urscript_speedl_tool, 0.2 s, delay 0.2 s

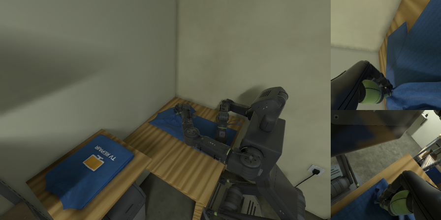R 369 892 728, 2 100 4, -24 4 -97, 0, tips 13 39 125, 22 46 124, 2 49 126, -13 47 122, -28 49 109. L 82 865 1089, -51 82 26, -38 6 -92, 0, tips 13 -42 125, 22 -52 126, 2 -50 126, -13 -48 122, -28 -49 110. Base. Camera 1745, -1 60 80, 100 2 0

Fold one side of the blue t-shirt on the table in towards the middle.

speedl(in_tool([-0.007, 0.050, -0.034, -0.07, -0.01, -0.05]), a=5) # right
rq_move(254) # right
set_thumb([0.000, 0.000, 0.000]) # right
set_index([0.000, 0.000, 0.000]) # right
set_middle([0.000, 0.000, 0.000]) # right
set_ring([0.000, 0.000, 0.000]) # right
set_little([0.000, 0.000, 0.000]) # right
speedl(in_tool([-0.088, 0.100, -0.053, 0.00, 0.00, 0.00]), a=5) # left
rq_move(255) # left
set_thumb([0.000, 0.000, 0.000]) # left
set_index([0.000, 0.000, 0.000]) # left
set_middle([0.000, 0.000, 0.000]) # left
set_ring([0.000, 0.000, 0.000]) # left
set_little([0.000, 0.000, 0.000]) # left
set_base([0.000, 0.000, 0.00])
